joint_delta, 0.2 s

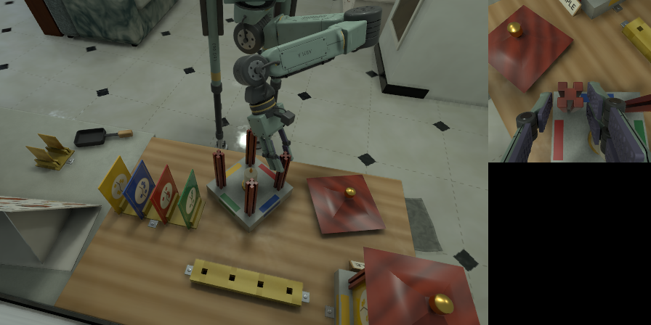R joints -55 108 82 125 103 95 -107, 714 9 171, 45 32 -84, 59 -81 1, 41. Torso joints 619. Base. Camera 1129 -158 724, -60 9 -79, 13 99 2

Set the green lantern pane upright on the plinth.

R513530446504443533489487 B500500500
